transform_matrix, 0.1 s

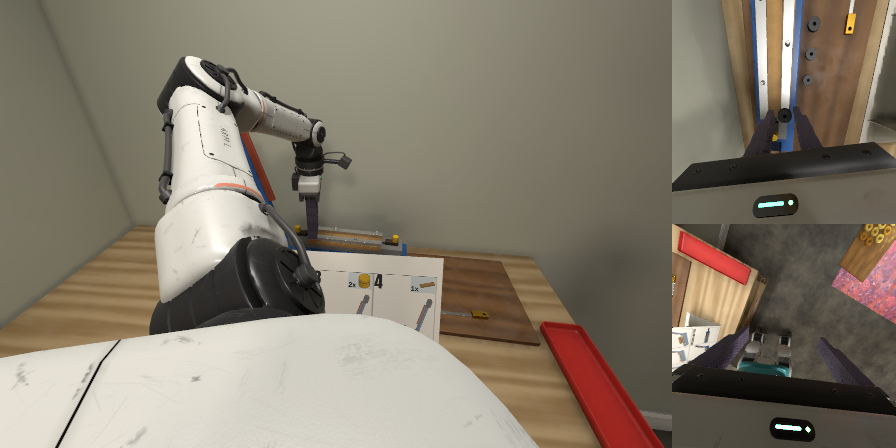R 435 -72 460, 0 0 -100, 0 -100 0, 128. L 148 763 126, 0 0 -100, -18 -98 0, 35. Base. Head 80 32. Camera 86 88 566, 15 83 -53, 98 -18 0
right matrix: 1.000 0.000 0.000 0.435 0.000 -1.000 0.000 -0.072 0.000 0.000 -1.000 0.460; gripper: 0.128
left matrix: 0.983 -0.182 0.002 0.148 -0.182 -0.983 0.003 0.763 0.001 -0.003 -1.000 0.126; gripper: 0.035
base: 0.000 0.000 0.000
head: 1.389 0.560

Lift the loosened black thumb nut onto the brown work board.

left matrix: 0.788 -0.615 0.003 0.148 -0.615 -0.788 0.002 0.763 0.001 -0.003 -1.000 0.126
